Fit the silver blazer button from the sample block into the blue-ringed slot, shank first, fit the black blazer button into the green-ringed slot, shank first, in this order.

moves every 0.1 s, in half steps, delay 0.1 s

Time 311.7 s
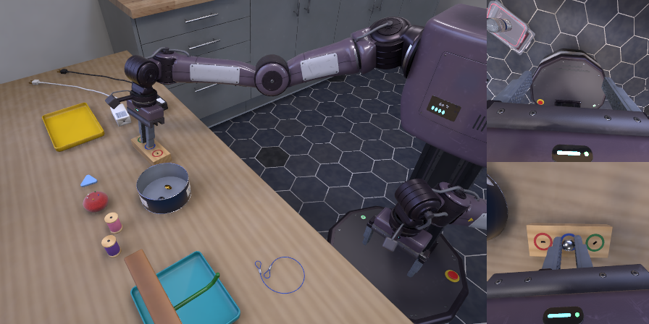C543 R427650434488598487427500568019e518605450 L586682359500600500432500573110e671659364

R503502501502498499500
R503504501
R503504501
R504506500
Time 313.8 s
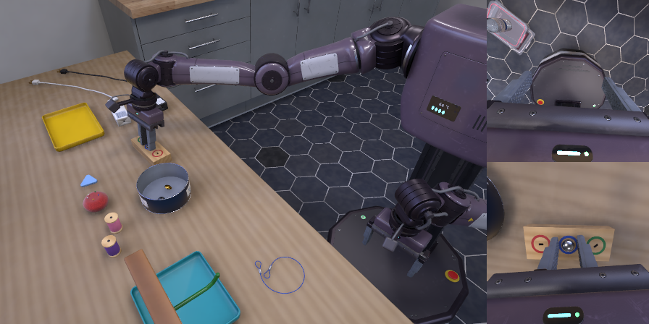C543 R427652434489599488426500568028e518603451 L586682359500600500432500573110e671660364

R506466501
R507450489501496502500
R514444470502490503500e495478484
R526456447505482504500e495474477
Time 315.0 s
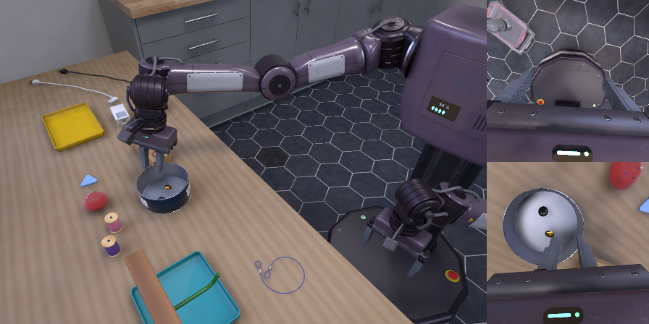C543 R441642396482598496405484526028e519598433 L586682359500600500432500573110e671659364

R524498448505480504497
R516498472504488502497
R510498489500496500497
R506498499500500500500
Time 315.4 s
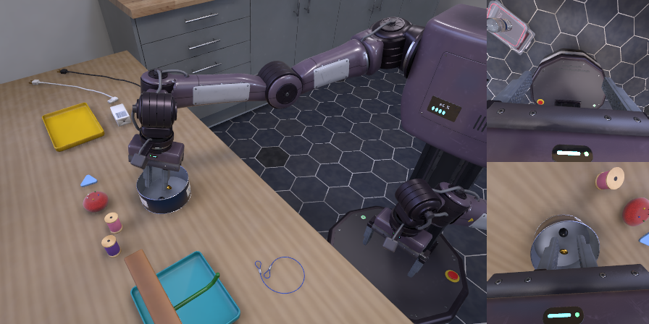C543 R446642384480598498402480509026e521598426 L586682359500600500432500573110e671659364

R504498502500500500500
hold
R504496500
hold
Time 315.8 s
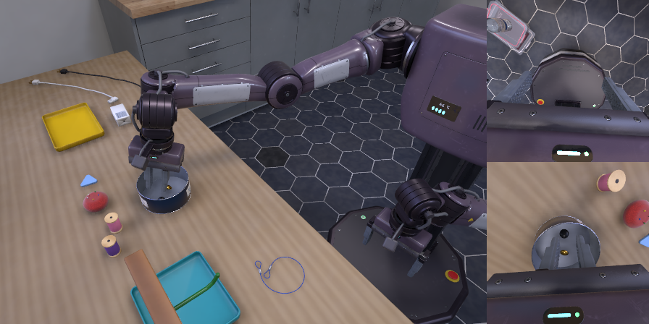C543 R446642383480598498402480509025e521598426 L586682359500600500432500573110e671659364

hold
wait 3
R505498504
hold
hold
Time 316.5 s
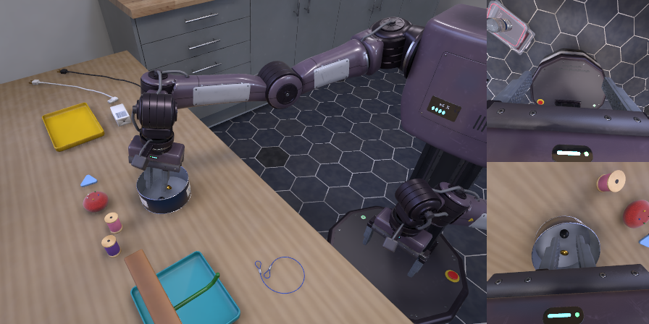C543 R446642383480598498402480509025e521598426 L586682359500600500432500573110e671659364

hold
R507500503501496497500
R509504504503490493500
R510512505503488493500
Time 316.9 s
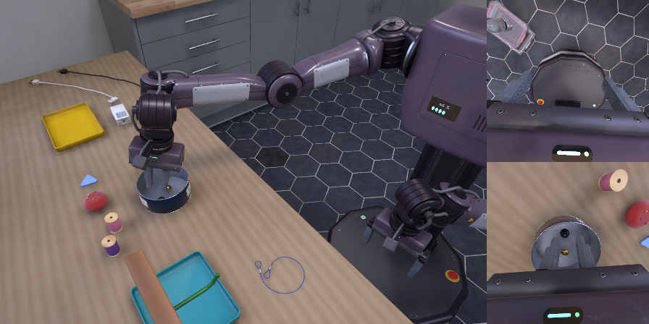C543 R446643384482598498402482507025e521598426 L586682359500600500432500573110e671659364

R509522506503490493500
R505538504502494496500
R500548500
R497542499
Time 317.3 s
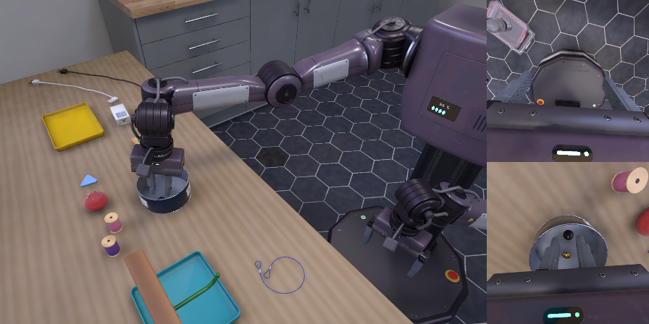C543 R446650384486599499401486500025e521598427 L586682359500600500432500573110e671659364

R497530499
R500520500
R503514501
R503508501
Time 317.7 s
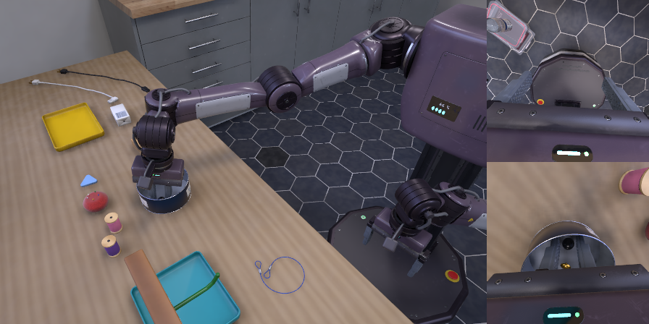C543 R445656384486599499401486500025e521602428 L586682359500600500432500573110e671659364

hold
hold
hold
R506496501500500500475
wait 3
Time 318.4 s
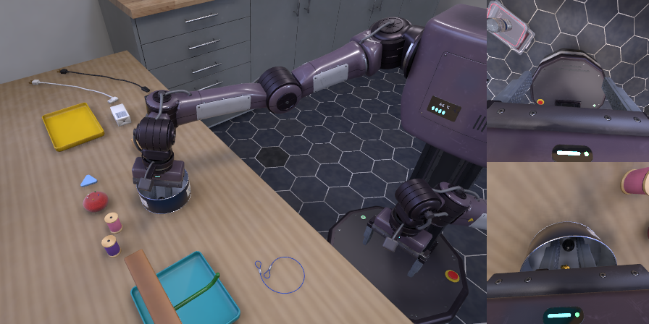C543 R445658384486599499401486500025e522603428 L586682359500600500432500573110e671659364

hold
hold
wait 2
R506474501498500501500
R507448503
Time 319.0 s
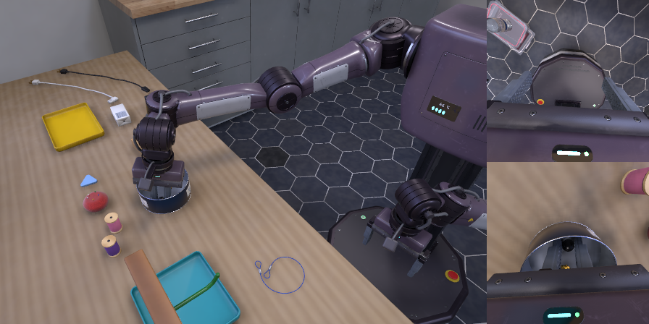C543 R445658384486599499401486500019e522603428 L586682359500600500432500573110e671659364

R506420510498500504500
R504410521496500505500
R483436557492504502500
R464474595487506498500
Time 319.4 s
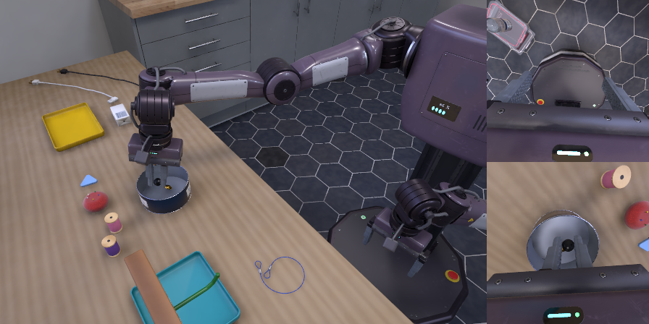C543 R445641388482598496402482501019e520597428 L587682359500600500432500573110e671659364

R453496615482508497500
R452500616477510497500
R453504611472514496500
R454510608467518497500
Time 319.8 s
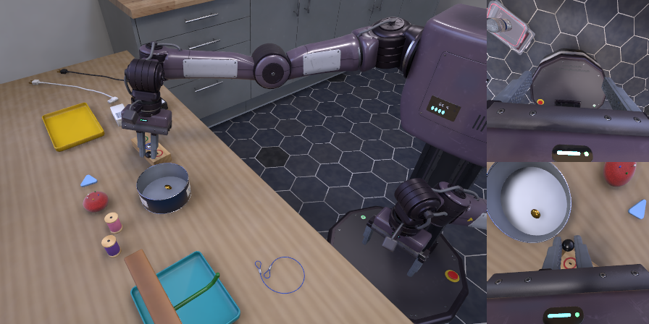C543 R435640409484598485401486509019e517594443 L586682359500600500432500574110e671659364

R454514608460522496500e502502576
R454516605457522496500e507508569
R461520590463518497500e505510551
R473522566473514498500e505510532
